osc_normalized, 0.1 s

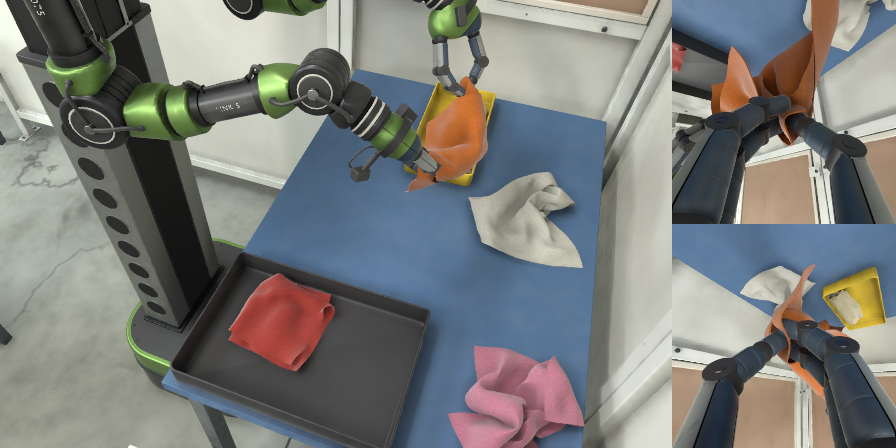R 578 -60 298, 40 49 -77, -84 53 -10, 0, tips 0 -5 145, 12 3 147, -12 4 148. L 592 111 336, 38 -43 -82, 83 55 9, 0, tips 0 7 146, 12 -3 146, -12 -4 148. Base. Camera 682 -713 892, -24 61 -75, 93 37 0

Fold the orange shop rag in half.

[-0.010, 0.005, -0.047, 0.045, 0.009, -0.031, 1.00, 0.000, 0.000, 0.000, 0.000, 0.000, 0.000, 0.000, 0.000, 0.000, 0.006, 0.011, 0.097, 0.054, 0.009, -0.064, 1.00, 0.000, 0.000, 0.000, 0.000, 0.000, 0.000, 0.000, 0.000, 0.000, 0.000, 0.000, 0.000]
